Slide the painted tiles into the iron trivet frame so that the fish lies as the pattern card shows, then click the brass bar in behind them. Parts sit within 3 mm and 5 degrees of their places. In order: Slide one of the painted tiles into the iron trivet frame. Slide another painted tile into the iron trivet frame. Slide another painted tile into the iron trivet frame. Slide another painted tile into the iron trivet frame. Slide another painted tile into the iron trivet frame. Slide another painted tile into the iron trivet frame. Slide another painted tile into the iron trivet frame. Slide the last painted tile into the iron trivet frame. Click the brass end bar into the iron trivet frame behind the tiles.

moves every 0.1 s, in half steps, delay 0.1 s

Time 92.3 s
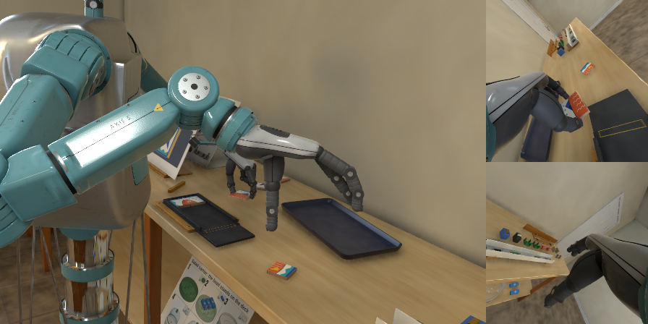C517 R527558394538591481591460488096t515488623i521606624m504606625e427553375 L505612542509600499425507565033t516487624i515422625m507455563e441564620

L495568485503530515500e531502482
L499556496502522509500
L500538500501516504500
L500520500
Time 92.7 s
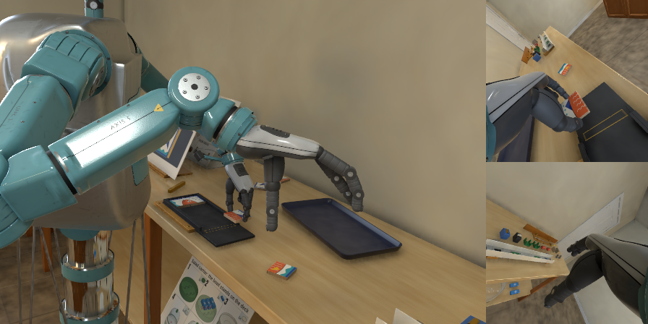C517 R527558394538591481591460488096t515488623i521606624m504606625e427553375 L504624539499600501439499579033t516487624i515422625m507455563e448565616

L500508500500502500500
hold
L500502500
hold
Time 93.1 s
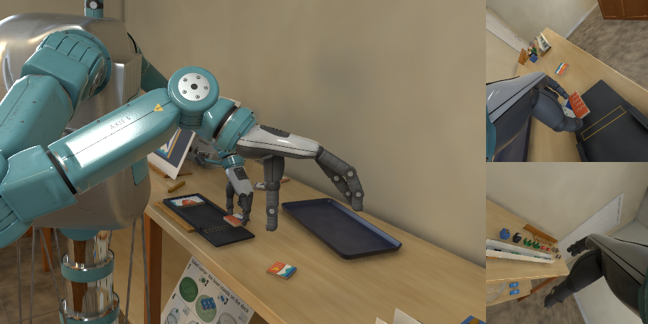C517 R527558394538591481591460488096t515488623i521606624m504606625e427553375 L504626539499600501442498581033t516487624i515422625m507455563e448565615

hold
hold
L497518503
L497536505500502500500
L497542505
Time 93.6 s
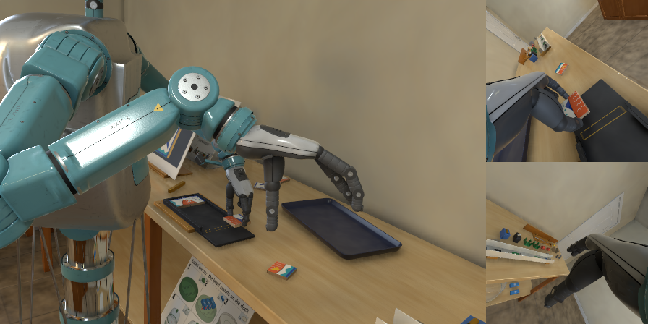C517 R527558394538591481591460488096t515488623i521606624m504606625e427553375 L504628539499600501441498581033t516487624i515422625m507455563e448566615

L497534505
L492522510
L488508516
hold
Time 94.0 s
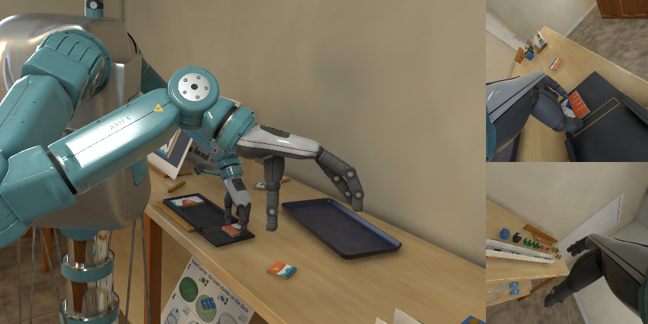C517 R527558394538591481591460488096t515488623i521606624m504606625e427553375 L503635541499600501442499582033t516487624i515422625m507455563e447567614

L494504507t500486498
hold
hold
Lt500490499i501511499
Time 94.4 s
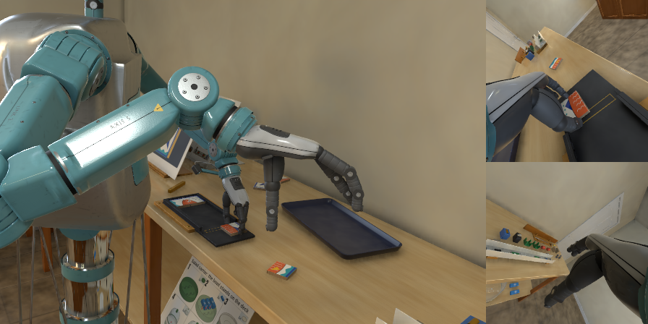C517 R527558394538591481591460488096t515488623i521606624m504606625e427553375 L502635542499600501442499582033t516486624i515422625m507455563e445567616

Lt500497500i500504500
Lt500501500i500499500
Lt500501500
Lt500501500i500498500
Lt500502500i500497500
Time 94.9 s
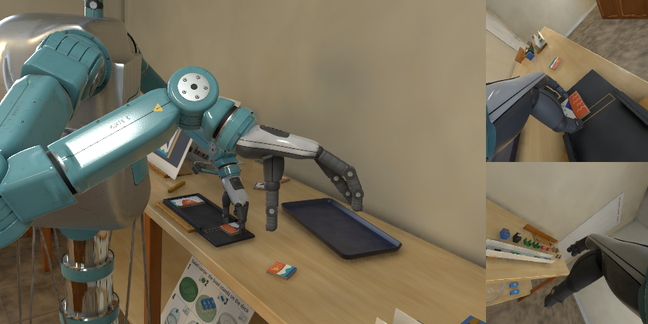C517 R527558394538591481591460488096t515488623i521606624m504606625e427553375 L502635542499600501442499582036t516489624i515421625m507455563e445567616

L500504500t500505500i500493500m500500502
Lt500507500i500489500m500501506
Lt500505500i500489500m500502507
Lt499502500i500492500m500501507
Lm500500505
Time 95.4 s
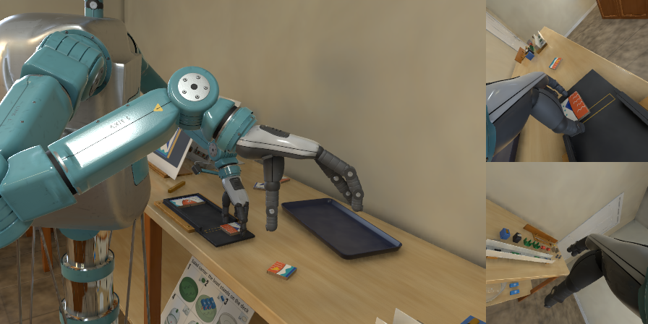C517 R527558394538591481591460488096t515488623i521606624m504606625e427553375 L502635542499600501442499582047t516495624i515410625m506457569e445567616

Lm500499504
L498500500503500503500
L495498495512500509500i500501500
L492494490521500515500
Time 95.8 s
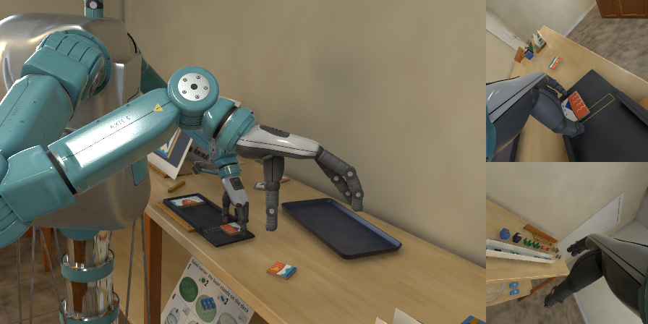C517 R527558394538591481591460488096t515488623i521606624m504606625e427553375 L502635542499600501442498582048t515495624i515408625m506457574e445567615

L488494491523500515500i501503500
L484496498521500515500i501504500
L484498507516500512500i501504501
L487500513510500508500i501504501
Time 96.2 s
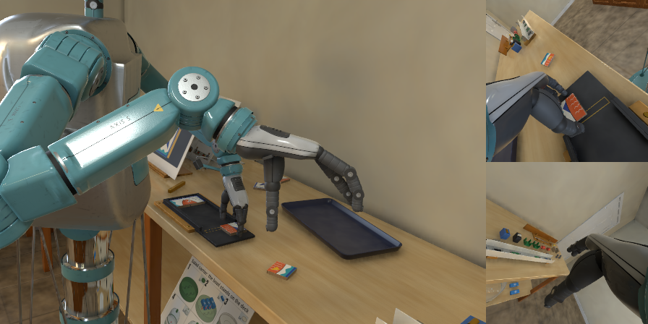C517 R527558393538591481591460488096t515488623i521606624m504606625e427553375 L499633541488598517443480580047t515495624i515409625m506456574e451567611

L487502520
L488504524i501504500
L486504528
L482504533
